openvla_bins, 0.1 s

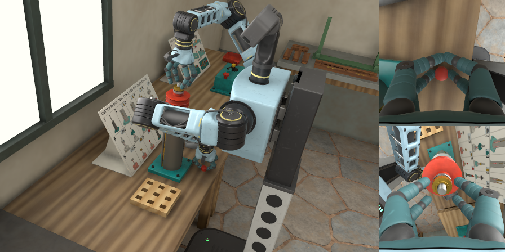R -35 -164 1278, -11 84 53, -78 -40 49, 38, tips 19 -27 131, 19 27 131, -19 27 131, -19 -27 131. L 70 164 1506, 2 56 83, 95 24 -18, 0, tips 19 8 126, 19 -3 123, -19 -18 130, -19 17 130. Base. Camera 954, 11 -84 -53

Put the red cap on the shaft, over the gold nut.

133 122 134 127 134 132 87 128 128 128 128 128 128 128 128 128 128 128 128 128 124 126 128 128 128 7 128 133 130 128 121 131 128 120 132 128 136 132 128 128 128
